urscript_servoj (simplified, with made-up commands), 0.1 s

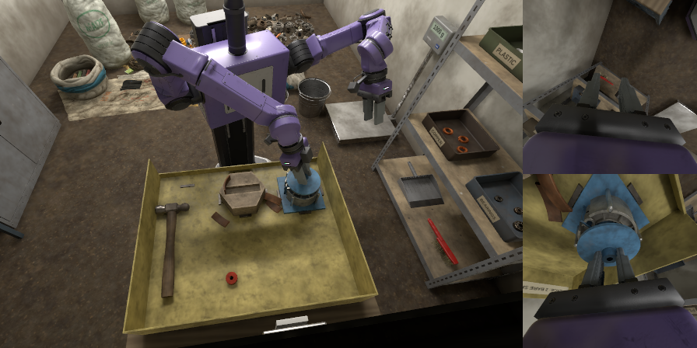R joints 150 8 41 103 -28 -42 32, 513 10 110, 34 25 -91, -59 81 0, 25. L joints 152 72 56 124 64 106 -79, 458 296 187, 42 5 -91, -91 6 -42, 35. Torso joints 648. Base. Camera 835 -302 756, -50 25 -83, 45 89 0
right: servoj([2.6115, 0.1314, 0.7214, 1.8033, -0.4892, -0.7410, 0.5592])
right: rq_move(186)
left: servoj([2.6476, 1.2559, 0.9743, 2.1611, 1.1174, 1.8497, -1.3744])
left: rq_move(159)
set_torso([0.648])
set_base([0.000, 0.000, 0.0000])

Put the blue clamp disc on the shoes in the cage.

right: servoj([2.6066, 0.1279, 0.7140, 1.8117, -0.5028, -0.7219, 0.5599])
right: rq_move(255)
left: servoj([2.6484, 1.2566, 0.9743, 2.1623, 1.1169, 1.8505, -1.3742])
set_base([0.000, 0.000, -0.0002])
